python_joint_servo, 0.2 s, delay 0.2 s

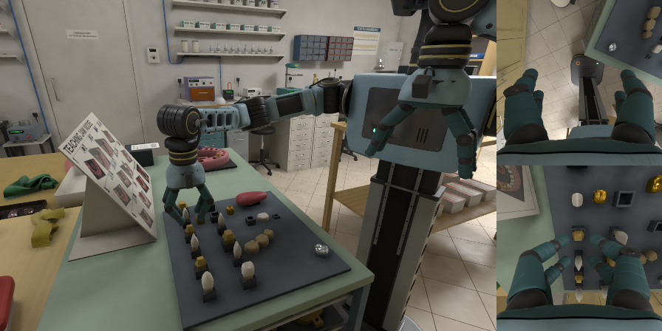R joints 77 30 -64 55 -110 99 43, 610 -270 88, -1 0 -100, -93 37 1, 27, tips 18 -21 131, 19 22 131, -19 21 131, -19 -21 131. L joints 98 34 -66 106 -74 115 -12, 398 107 280, 0 0 -100, 0 -100 0, 112, tips 19 66 131, 19 -66 131, -19 -66 131, -19 66 131. Torso joints 711. Base. Camera 868 197 418, -64 -67 -37, -72 69 0
right.servo_j([1.343, 0.525, -1.121, 0.958, -1.927, 1.728, 0.742])
right.gripper.move(0.027)
right.move_thumb(0.018, -0.021, 0.131)
right.move_index(0.019, 0.022, 0.131)
right.move_middle(-0.019, 0.021, 0.131)
right.move_ring(-0.019, -0.021, 0.131)
left.servo_j([1.717, 0.586, -1.151, 1.851, -1.296, 2.010, -0.218])
left.gripper.move(0.112)
left.move_thumb(0.019, 0.066, 0.131)
left.move_index(0.019, -0.066, 0.131)
left.move_middle(-0.019, -0.066, 0.131)
left.move_ring(-0.019, 0.066, 0.131)
torso.move(0.711)
base.move(0.000, 0.000, 0.000)

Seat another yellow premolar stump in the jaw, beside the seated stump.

right.servo_j([1.345, 0.490, -1.128, 0.925, -1.936, 1.709, 0.749])
